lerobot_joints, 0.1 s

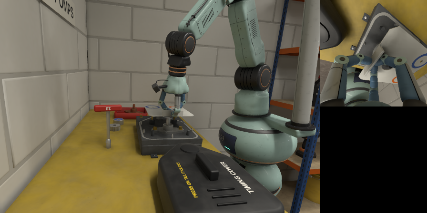R joints -23 16 117 -17 47 125, 380 116 997, 0 -19 -98, 1 -98 19, 1, tips 0 -13 132, 5 4 133, -5 4 132. Torso joints 296. Base. Camera 547 748 1161, -18 -96 -21, -98 17 5
{"j1.pos": -22.9, "j2.pos": 15.5, "j3.pos": 116.9, "j4.pos": -17.1, "j5.pos": 47.4, "j6.pos": 124.7, "grip.pos": 1, "thumb_x.pos": 0.0, "thumb_y.pos": -12.6, "thumb_z.pos": 132.1, "index_x.pos": 4.8, "index_y.pos": 3.9, "index_z.pos": 132.6, "middle_x.pos": -5.3, "middle_y.pos": 4.1, "middle_z.pos": 132.4, "t1.pos": 295.6, "forward.pos": 0.0, "left.pos": 0.0, "turn_left.pos": 0.0}

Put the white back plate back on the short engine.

{"j1.pos": -23.2, "j2.pos": 16.6, "j3.pos": 117.3, "j4.pos": -18.0, "j5.pos": 46.1, "j6.pos": 125.8, "grip.pos": 14, "thumb_x.pos": 0.0, "thumb_y.pos": 7.3, "thumb_z.pos": 114.7, "index_x.pos": -20.1, "index_y.pos": -11.8, "index_z.pos": 101.5, "middle_x.pos": 18.8, "middle_y.pos": -11.2, "middle_z.pos": 102.7, "t1.pos": 295.7, "forward.pos": -0.1, "left.pos": 0.0, "turn_left.pos": 0.0}
